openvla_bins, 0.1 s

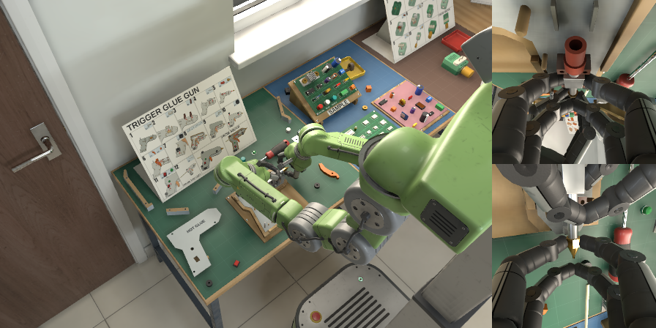R 147 10 1497, -21 32 92, -58 -80 15, 9, tips 18 -13 146, 18 12 146, -18 5 145, -18 -5 145. L 91 37 1467, 56 6 83, -61 -65 46, 13, tips 18 14 145, 18 -15 145, -18 -5 145, -18 4 145. Base. Camera 2009, 0 -58 -81

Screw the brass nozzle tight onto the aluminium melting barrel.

128 128 128 129 127 128 14 128 123 130 128 135 130 128 134 131 128 122 131 128 128 128 128 128 128 0 128 128 128 128 128 128 128 128 128 128 128 128 128 128 128
